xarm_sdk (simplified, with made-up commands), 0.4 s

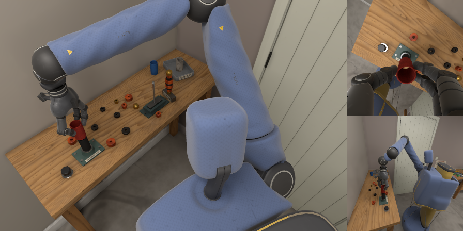R 531 292 185, 1 0 -100, 79 -61 1, 32, tips 0 -28 176, 15 27 178, -15 28 178. Base. Camera -118 190 881, 60 -28 -75, -41 -91 2
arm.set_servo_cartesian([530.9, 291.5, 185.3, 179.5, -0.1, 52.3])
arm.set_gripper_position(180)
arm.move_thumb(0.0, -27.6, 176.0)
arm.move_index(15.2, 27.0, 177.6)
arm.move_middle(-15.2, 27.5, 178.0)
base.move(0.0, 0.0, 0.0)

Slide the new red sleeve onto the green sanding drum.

arm.set_servo_cartesian([530.9, 290.7, 167.2, 179.5, -0.2, 52.2])
arm.set_gripper_position(99)
arm.move_thumb(0.0, -15.0, 171.9)
arm.move_index(15.2, 17.4, 175.0)
arm.move_middle(-15.2, 17.2, 175.1)
base.move(0.2, 0.0, 0.0)
